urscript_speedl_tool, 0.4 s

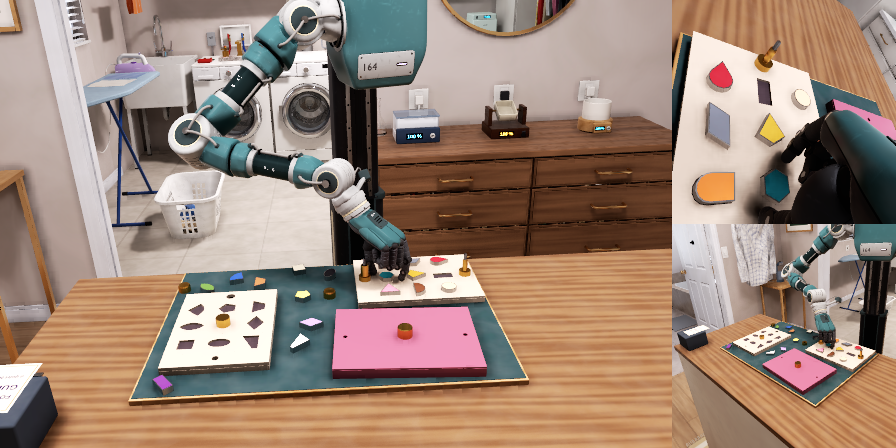R 78 572 1085, 0 100 1, 88 1 -47, 29, tips 14 17 125, 15 79 125, 6 44 72, -10 41 63, -21 39 57. Base. Camera 1495, -2 39 92, 100 4 0

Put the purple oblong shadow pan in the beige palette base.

speedl(in_tool([-0.011, -0.005, -0.075, -0.01, -0.01, 0.04]), a=5)
rq_move(186)
set_thumb([0.002, 0.002, 0.000])
set_index([0.000, -0.009, 0.000])
set_middle([0.000, -0.001, 0.003])
set_ring([0.000, -0.002, 0.006])
set_little([-0.001, 0.000, 0.003])
set_base([0.000, 0.000, 0.000])
